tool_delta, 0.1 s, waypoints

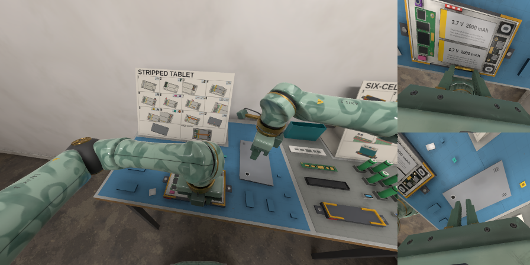R 196 381 274, 0 100 1, 49 -1 87, 12. L 3 433 146, 0 100 0, 99 0 -16, 41. Base. Head 0 45. Camera 1290, 0 71 71, 100 0 0

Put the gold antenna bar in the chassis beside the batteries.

R501500500 L499500502500500500494 B500500500 E499500
